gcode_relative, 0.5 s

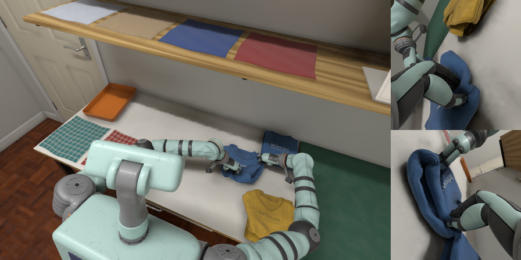R 642 -294 835, 32 24 -92, 0 97 25, 0, tips 12 33 105, 19 42 106, 3 41 105. L 538 -174 821, 21 0 -98, -17 98 -3, 20, tips 12 -24 104, 18 -56 105, 3 -57 105. Base. Camera 4 -168 1641, 64 22 -74, 38 -92 5

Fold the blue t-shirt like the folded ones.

T1 G91 G1 X-0.2 Y-2.3 Z-1.5 A0.5 B-0.1 C0.0 S0.0
T1 M100 (thumb) -3.9 -22.9 18.1
T1 M100 (index) 3.2 19.6 13.0
T1 M100 (middle) -1.3 16.1 7.1
T2 G91 G1 X0.0 Y0.0 Z0.0 A0.0 B0.0 C0.0 S28.1
T2 M100 (thumb) -0.6 6.0 0.7
T2 M100 (index) 0.0 -5.6 0.1
T2 M100 (middle) 0.0 -5.4 0.6
